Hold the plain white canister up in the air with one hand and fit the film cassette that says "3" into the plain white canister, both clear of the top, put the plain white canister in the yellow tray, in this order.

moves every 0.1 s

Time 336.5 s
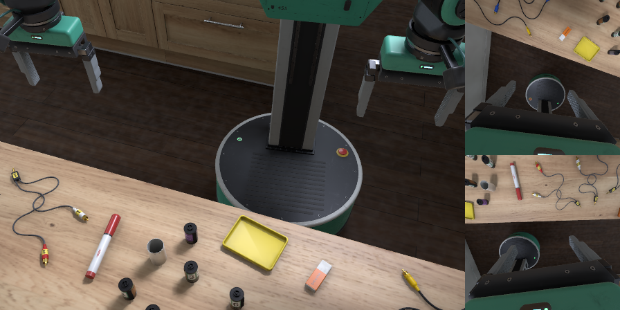C549 R421622396500600500402500518110e401546486 L561616369499600500402499519110e651573393

R501499501 L501499501
hold
R499498502
R496497503499501500500
R493497504498501500500
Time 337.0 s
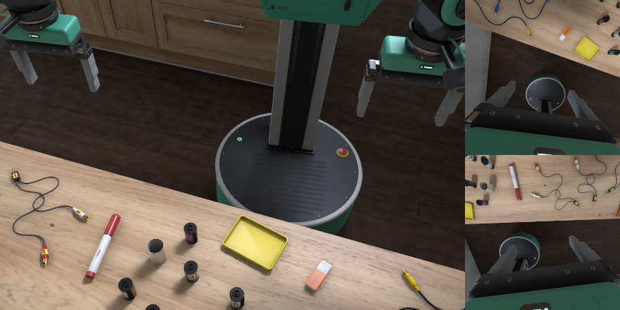C549 R419622397500600499402501519110e400547487 L561616369500600501402499519110e651573393

R490497505498501500500e499499506
R487496506498501501500e500497509
R485495508497502501500e498500512
R483496509497502500500e496503515
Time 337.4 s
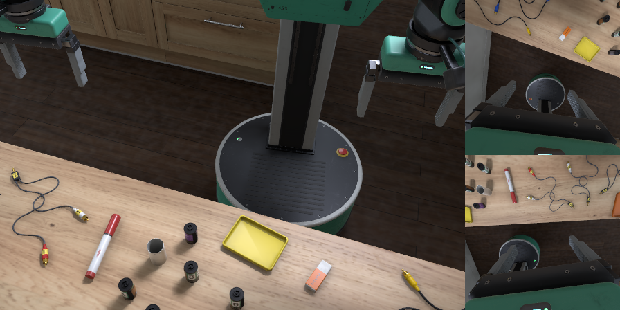C549 R413621400500600495402501521110e399547492 L561616369500600501402499519110e651573393

R481496510496502500500e496503516
R480497511496503500500e496504518
R480498512496503500500e495506519
R479499513495502499500e495509521
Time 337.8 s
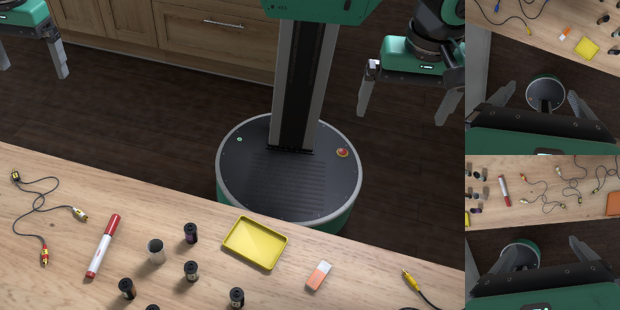C549 R404620404500599489403503524110e397550501 L561616369500600501402499519110e651573393

R479501513495502499500e495510522
R480503513495502499500e494514521
R481505513495501499500e494515521
R483507512494501498500e494518520
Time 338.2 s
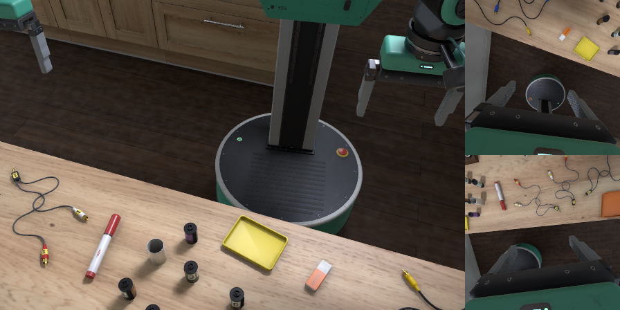C549 R395622410502598480404508526110e395556512 L561616369500600501402499519110e651573393

R486509511494500498500e495518519
R489512509494499498500e495520516
R493514506494499497500e494525513
R497515503494498497500e493529511
